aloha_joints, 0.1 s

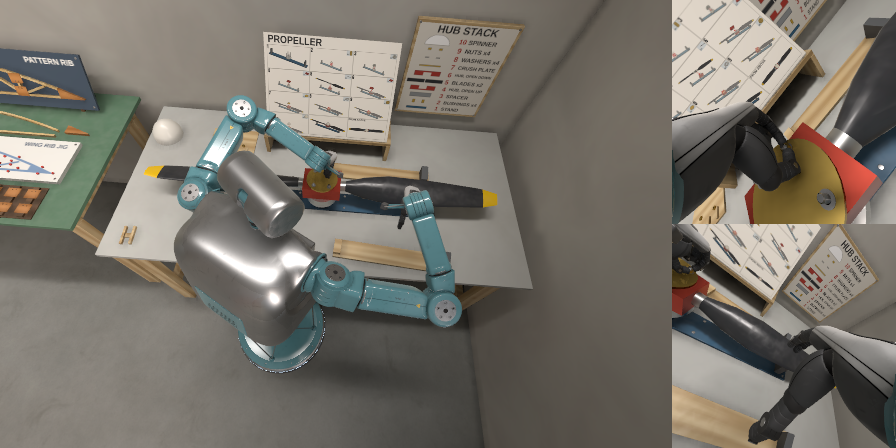R joints 76 69 -39 126 79 -89 35, 450 -289 293, 0 0 -100, 97 26 0, 96, tips 15 -22 118, 21 115 118, 4 117 120. L joints 116 16 -112 106 66 -81 111, 516 54 169, 0 1 -100, -96 -28 0, 3, tips 20 -34 107, 18 -59 108, 7 -44 63. Torso joints 276. Base. Camera -155 -367 1199, 42 23 -88, 55 -83 4
[2.033, 0.277, -1.951, 1.858, 1.148, -1.409, 1.932, 0.03, 0.020, -0.034, 0.107, 0.018, -0.059, 0.108, 0.007, -0.044, 0.063, 1.334, 1.209, -0.673, 2.201, 1.377, -1.561, 0.619, 1.00, 0.015, -0.022, 0.118, 0.021, 0.115, 0.118, 0.004, 0.117, 0.120, 0.276, 0.000, 0.000, 0.000]

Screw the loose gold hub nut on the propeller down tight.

[2.030, 0.335, -1.951, 1.899, 1.094, -1.309, 1.798, 0.00, 0.020, -0.054, 0.094, 0.022, -0.040, 0.096, 0.007, -0.044, 0.063, 1.332, 1.211, -0.673, 2.199, 1.378, -1.558, 0.616, 1.00, 0.015, -0.023, 0.118, 0.021, 0.115, 0.118, 0.004, 0.117, 0.120, 0.276, 0.000, 0.000, 0.000]
